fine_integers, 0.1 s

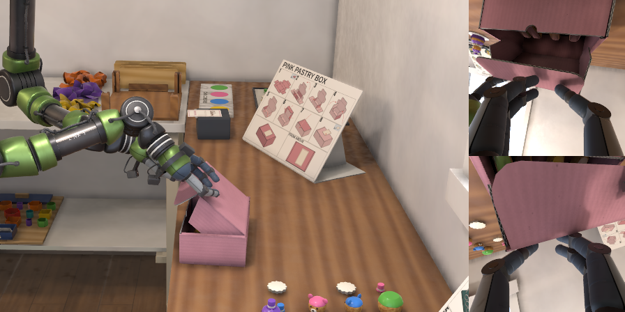R 537 -89 1032, 70 32 -64, -19 95 26, 25, tips 0 -22 145, 12 22 147, -12 20 147. L 469 20 1024, 87 -35 -36, 34 94 -10, 24, tips 0 21 145, 12 -20 147, -12 -20 147. Base. Camera 530 -1617 1690, 3 93 -36, 100 -3 3
53726,-8851,103214,-881,23014,4065,2546,0,-2170,14494,1152,2176,14703,-1151,1997,14668,46936,1973,102415,2681,19305,-3287,2377,0,2086,14530,1152,-2027,14655,-1151,-1974,14665,0,0,0

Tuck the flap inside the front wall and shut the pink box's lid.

53200,-8889,102746,-896,23014,4044,2522,0,-2185,14503,1151,2098,14728,-1152,2008,14663,47293,1816,100052,2685,19298,-3272,2385,0,2065,14566,1152,-2004,14664,-1151,-1963,14693,2,-3,1
